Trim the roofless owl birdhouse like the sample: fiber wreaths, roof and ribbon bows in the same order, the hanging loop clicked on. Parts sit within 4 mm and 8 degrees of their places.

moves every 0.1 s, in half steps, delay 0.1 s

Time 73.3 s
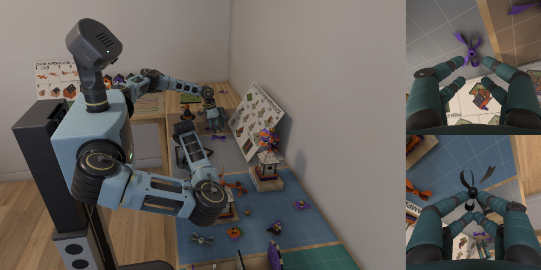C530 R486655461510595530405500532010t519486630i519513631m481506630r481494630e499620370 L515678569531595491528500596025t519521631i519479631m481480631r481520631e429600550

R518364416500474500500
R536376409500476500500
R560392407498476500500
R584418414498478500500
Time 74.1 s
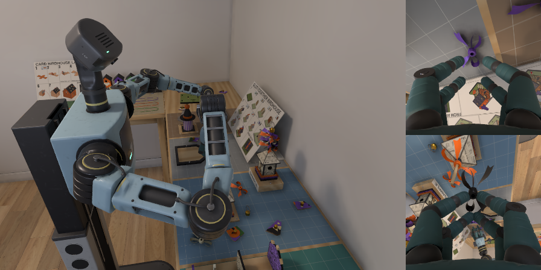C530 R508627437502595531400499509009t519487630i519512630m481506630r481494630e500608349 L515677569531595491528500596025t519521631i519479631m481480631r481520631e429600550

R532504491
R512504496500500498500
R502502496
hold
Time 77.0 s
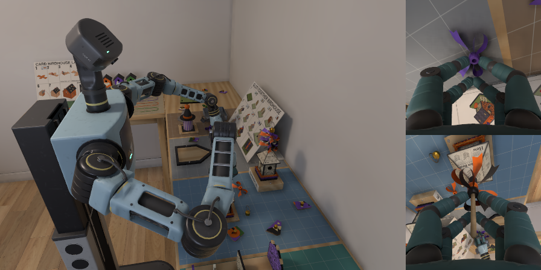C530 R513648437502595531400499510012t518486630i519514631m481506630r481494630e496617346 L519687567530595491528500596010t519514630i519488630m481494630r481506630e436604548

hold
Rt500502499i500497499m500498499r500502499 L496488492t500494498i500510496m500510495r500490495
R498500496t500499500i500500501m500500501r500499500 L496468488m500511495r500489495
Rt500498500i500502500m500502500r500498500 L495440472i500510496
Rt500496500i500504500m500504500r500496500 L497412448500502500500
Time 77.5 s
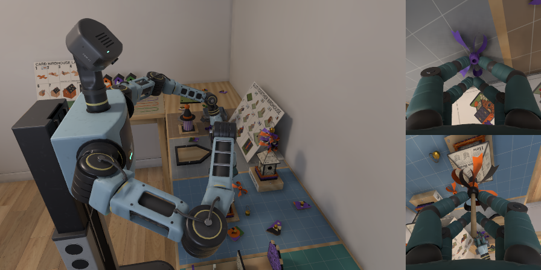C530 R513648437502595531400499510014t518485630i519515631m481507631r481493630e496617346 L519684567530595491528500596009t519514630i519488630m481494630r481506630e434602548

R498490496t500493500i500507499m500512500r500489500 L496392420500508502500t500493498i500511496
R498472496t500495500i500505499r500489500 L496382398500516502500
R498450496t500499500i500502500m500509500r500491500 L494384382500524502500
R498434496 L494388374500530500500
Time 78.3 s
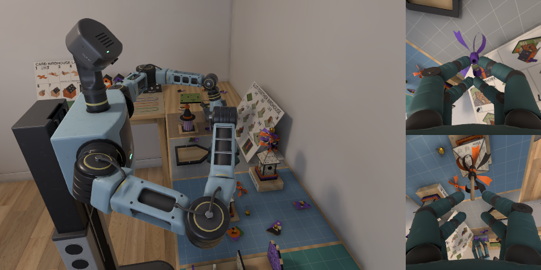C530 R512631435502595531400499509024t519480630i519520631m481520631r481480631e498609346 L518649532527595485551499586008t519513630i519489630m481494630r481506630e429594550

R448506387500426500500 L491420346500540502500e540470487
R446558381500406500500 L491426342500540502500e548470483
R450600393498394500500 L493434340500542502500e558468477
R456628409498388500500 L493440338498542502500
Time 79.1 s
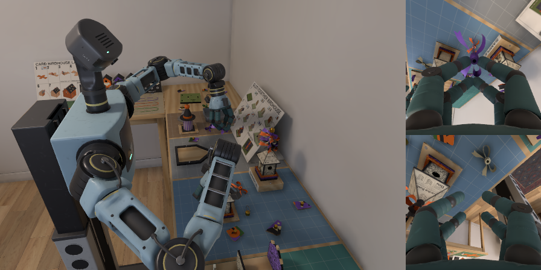C530 R498656405474595516445499416024t519480630i519520631m481520631r481480631e483620324 L516626479517596476584499555008t519513630i519489630m481494630r481506630e452582539

R483618462500444498500 L491476330498538500500e579470424
R489592472500470498500 L491484328498532500500
R492562482500486498500 L493496334498526500500
R496532490 L493510342498518500500
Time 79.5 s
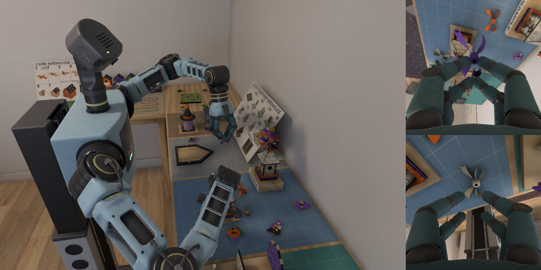C530 R496675399470595507474499403024t519480630i519520631m481520631r481480631e480624323 L514622451511596474593499536008t519513630i519489630m481494630r481506630e466577523

L495522366
L496534402
L497532440498502500500m500512495r500488495
L495522470
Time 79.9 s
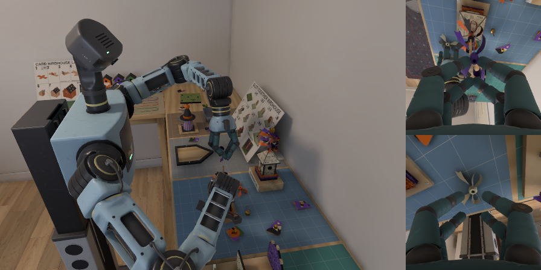C530 R495678398470595507476499403024t519480630i519520631m481520631r481480631e480625323 L514625430509596473595500530008t519513630i519489630m481494630r481506630e474577510

hold
hold
L500502496
hold
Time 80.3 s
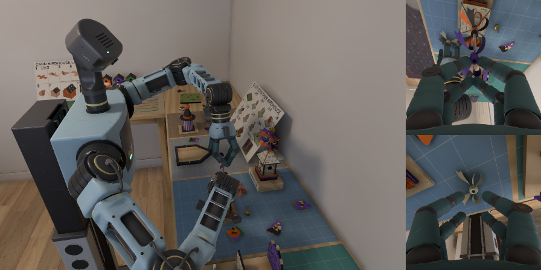C530 R495677399470595507476499403024t519480630i519520631m481520631r481480631e480625323 L513627428509596472595500530008t519513630i519489630m481494631r481505631e474578510

R496504498 L500504496
R486510500502502500500 L500514496
R474520503 L502528494500500498500
R468536505 L502538494
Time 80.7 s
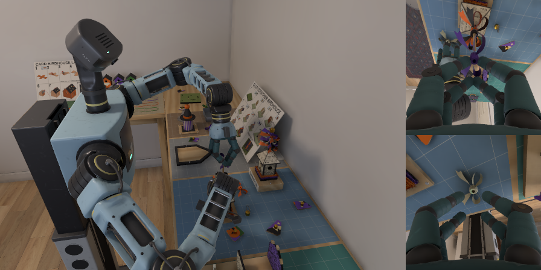C530 R494678399470595507475500403024t519480630i519520631m481520631r481480631e479625323 L514628428509596472595500530008t519513630i519489630m481494631r481505631e475578509

R468548505502502502500t500503500i500495500m500496500r500504500 L500544496498500498500
R478550502 L500558498
R488542500t500503500 L498572498
R496526498t500503500i500495500m500496500r500504500 L498568496
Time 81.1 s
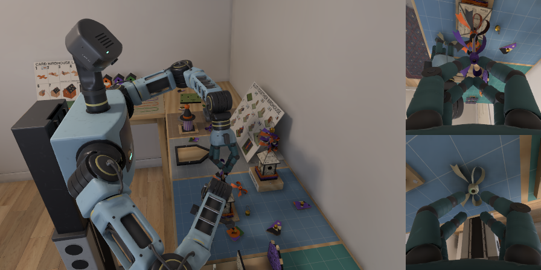C530 R490685400470595508474500403018t519482630i519516631m481517631r481483630e477628323 L514636428510595471595499530009t519513630i519489631m481494631r481505631e475583510

Rt500503500i500495500m500496500 L498554496
Rt500501500i500498500m500496500r500504500 L498532496t500492497i500512495
Rt500498501i500501500m500496501r500504501
Rm500496501
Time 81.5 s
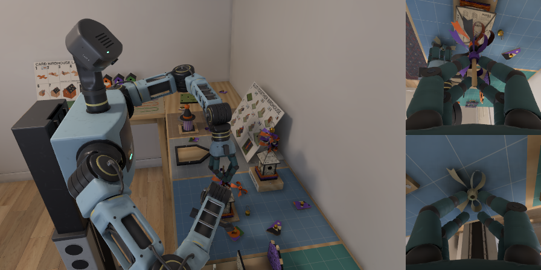C530 R490687400470595508474500403014t518484631i519514631m481513631r481487631e477628323 L514645428510595471595499530010t519514630i519488631m481494631r481505631e476586510

Rt500499500m500496500r500504500 L500502498
Rm500494500r500505500
Rm500494500r500505500
Rr500505500
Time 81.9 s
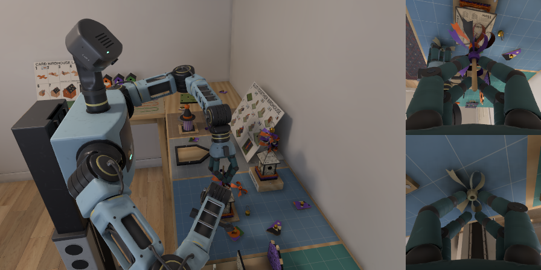C530 R490687400470595508474500403016t518482631i519515631m481508631r481491631e477628323 L514645428510595471595499530010t519514630i519488631m481494631r481505631e476586510

Rt500503499i500495498m500497498r500503498
Rt500507498i500490496m500492495r500508495
Rt500504500i500495500m500498499r500503499
Rt500501500i500497500m500495499r500505499 L500502498
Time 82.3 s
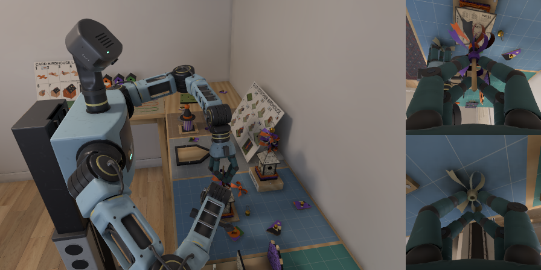C530 R490687400470595508474500403012t519484630i519513630m481506631r481493630e477628323 L514645428510595471595499530010t519514630i519488631m481494631r481505631e476586510

Rt500504498i500492497m500490496r500510496
Rt500506497i500489495m500487494r500513494
Rm500487494
Rt500507498i500489496m500486494r500513494
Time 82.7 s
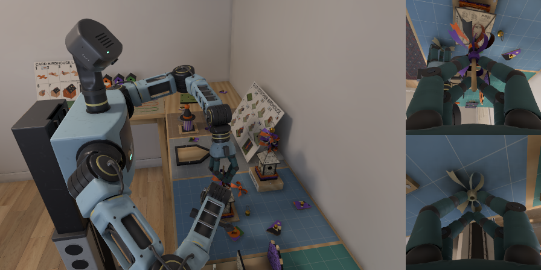C530 R490687400470595508474500403011t519485630i519512630m481505631r481494631e477628323 L514645428510595471595499530010t519514630i519488631m481494631r481505631e476586510

Rt500505499i500492497m500488495r500511495
Rt500502500i500496499m500492497r500507497
Rm500493497 L498502496
L496502496
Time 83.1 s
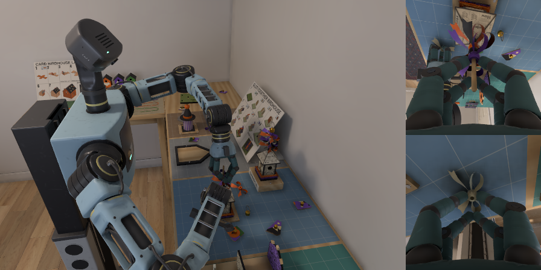C530 R490687400470595508474500403011t519485631i519512631m481505632r481494631e477628323 L514645428510595471595499530010t519514630i519488631m481494631r481505631e476586510

Rt500503499 Lt500496498i500507497m500506497r500494497
Lt500499500i500499500m500499500r500499500
L498500498t500502500i500498500m500498500r500502500
Lt500504500i500496500m500496500r500504500
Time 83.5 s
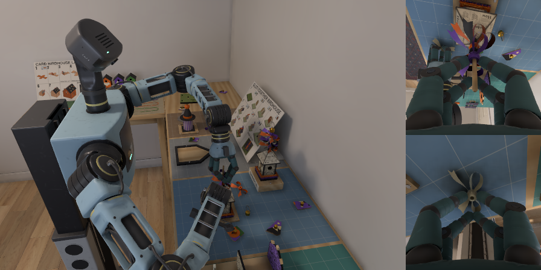C530 R490687400470595508474500403011t518485631i519512631m481505632r481494631e477628323 L514645428510595471595499530013t519515631i519486631m481493631r481506631e476586510

Lt500509500i500493500m500488500r500514500
hold
L498502496t500502500i500496500m500491500
hold
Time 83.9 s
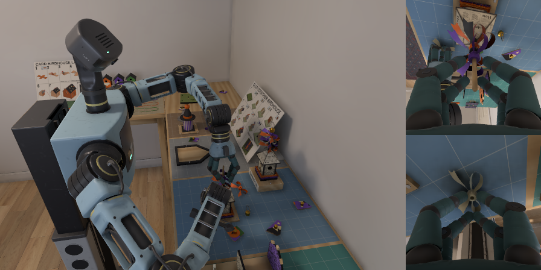C530 R490687400470595508474500403011t519485630i519512631m481505632r481494631e477628323 L514645428510595471595499530027t519523631i519480631m481483631r481518631e476586510

hold
L498500498m500499500
L498490498
Rt500503499i500495498m500491496r500509497 L498472498
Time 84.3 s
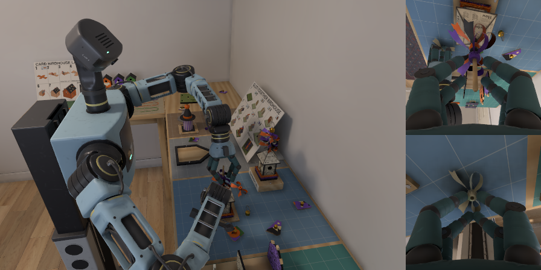C530 R490687400470595508474500403011t519485630i519512631m481505632r481494631e477628323 L514645428510595471595499530026t519521631i519479631m481480631r481520631e476585510

Ri500494498 L498452496
Rt500504499r500509496 L498434496
R498490498m500490496 L500424512
R498470498r500510496 L503422542e469466543
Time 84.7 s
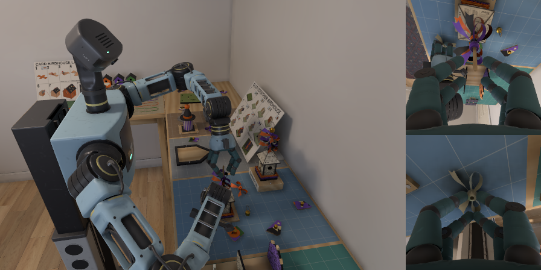C530 R490687400470595508474500403010t519485630i519512631m481505632r481494632e477628323 L514635428510595471595499530026t519521631i519479631m481480631r481520631e475581511

R500436498500492500500i500494498 L508434580
R500402500498476500500 L510456616500498500500
R504372502498448500500t500505499i500492497m500488495r500511495 L511482636500496500500
R506354504498414500500t500506498i500491496m500487494r500513494e575436553 L513510646
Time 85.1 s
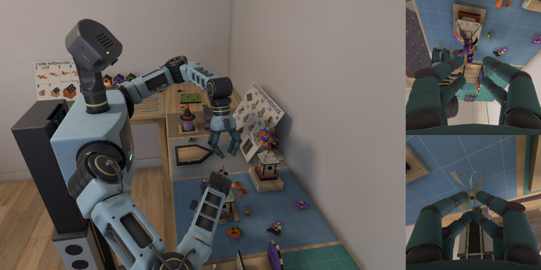C530 R490673400469595504486500401010t518485631i519512631m481505632r481494632e481624324 L516625445511595471595499531026t519521631i519479631m481480631r481520631e467579523

R512346508500390500500i500489496m500486493r500514494e591396568 L513536644502496502500
R518342512498376500500t500507497i500488495m500485492r500515492e594360580 L513560638502494502500
R526346521498372500500e582338590 L511580628
R535348533498372500500t500507497m500484492r500516492e560328603 L510596616502494500500
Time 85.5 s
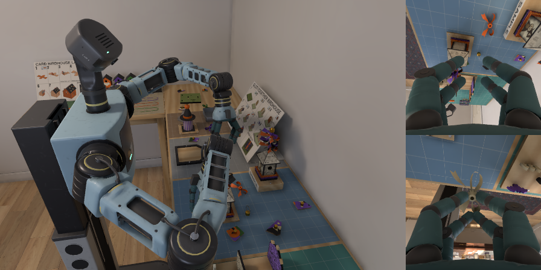C530 R493646402474595484551500414008t519486630i519511630m481505632r481494632e494604334 L518634470511595471594499533026t519521631i519479631m481480631r481520631e457585536

R545362553498372500500e538326615 L508606602
R557380575498374500500e517332630 L506608586502496500500
R568416593498386500500e499354638 L503598566
R572462605500408500500e491392642 L503578546
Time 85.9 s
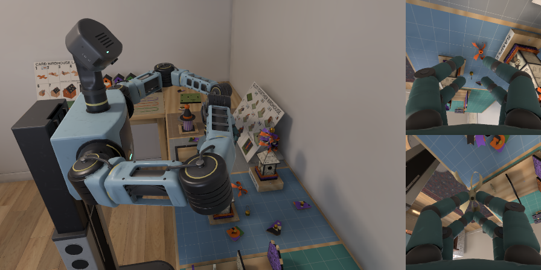C530 R503625414491595470596499471008t519487630i519511630m481505632r481494632e498577352 L520651486511595471594500535026t519521631i519479631m481480631r481520631e450593541

R564502597502438498500e491438628 L503552526
R549526575502466498500e496478602 L500528510
R531530545
R514522520
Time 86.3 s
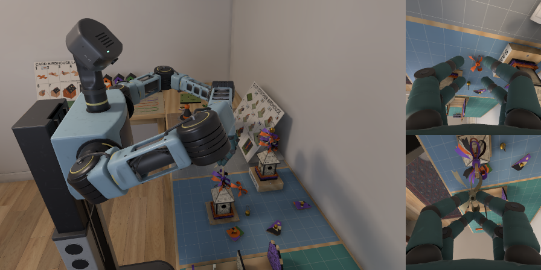C530 R512626428500595468600500498008t519487630i519511630m481505632r481494632e497569368 L520658489511595472593500535026t519521631i519479631m481480631r481520631e449595542

hold
R498506498
hold
hold
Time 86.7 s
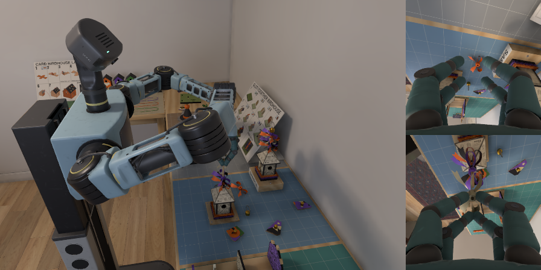C530 R513627429500595469600499498008t519487630i519511630m481505632r481494632e498570369 L520658489511595472593499536026t519521631i519479631m481480631r481520631e449595542

R498514496500500498500
R498526496500500496500
R498534494
R498538496
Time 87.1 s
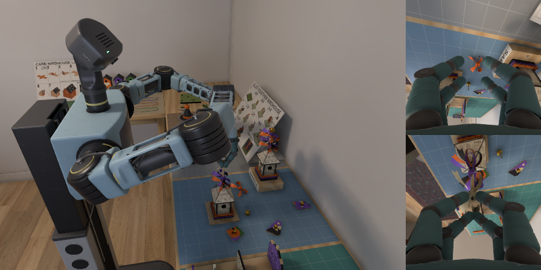C530 R513630429502595469600498498008t519487630i519511630m481505632r481494632e498571369 L520658489511595472593499536026t519521631i519479631m481480631r481520631e449595542

R498548496
R498558496
R500558496
R498544496
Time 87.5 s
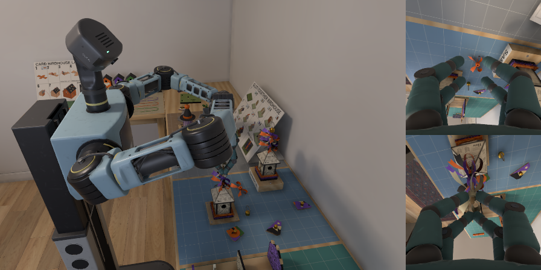C530 R513639429502595469600498498009t518486630i519511631m481505632r481494632e499575369 L520658489511595472593499536026t519521631i519479631m481480631r481520631e449595542

R498526496
hold
hold
R498502496
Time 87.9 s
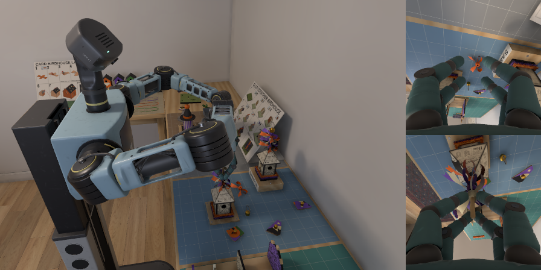C530 R513642429502595469600497498010t518486630i519512631m481505632r481494632e500576370 L520658489511595472593499536026t519521631i519479631m481480631r481520631e449595542

Rt500505499i500491496m500488494r500511495
Rt500502500i500494498m500492496r500508497
Rt500501500i500497499m500496498r500504498
Rt500501499i500499500m500499500r500501500
R498500496t500499499i500502500m500502500r500498500
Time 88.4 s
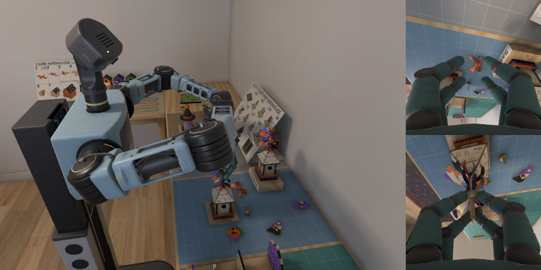C530 R513642429502595469600497498012t518484631i519512631m481506632r481493632e500576369 L520658489511595472593499536026t519521631i519479631m481480631r481520631e449595542

Rt500497500i500504500m500504500r500496500
Rt500492500i500508499m500513499r500487499
Rt500492500m500514499r500487499
Rt500497500i500504500m500510499
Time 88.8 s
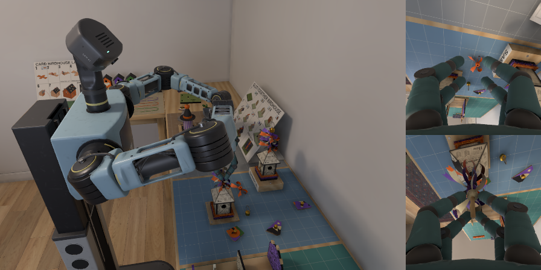C530 R513642429502595469600497498023t518479631i519518631m481513632r481486632e500576369 L520658489511595472593499536026t519521631i519479631m481480631r481520631e449595542

Rt500502500r500496499
L502508490
L510522478500498500500
R498490496 L523542456500496500500
